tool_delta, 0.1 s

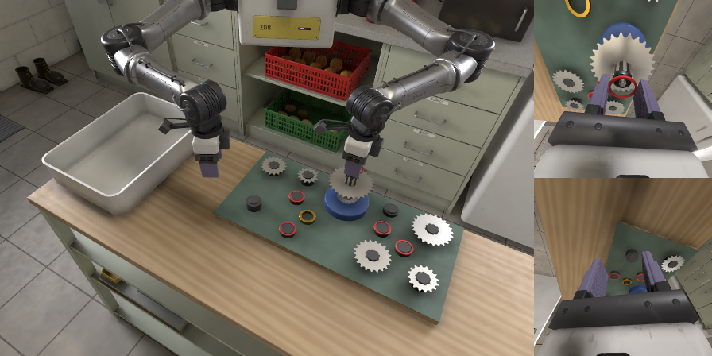R -131 622 647, 0 100 0, 2 0 100, 55. L 221 647 667, 0 100 0, 47 0 88, 40. Base. Camera 813, 0 72 69, 100 0 0

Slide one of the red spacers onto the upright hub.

R500500500 L501499511500500500489
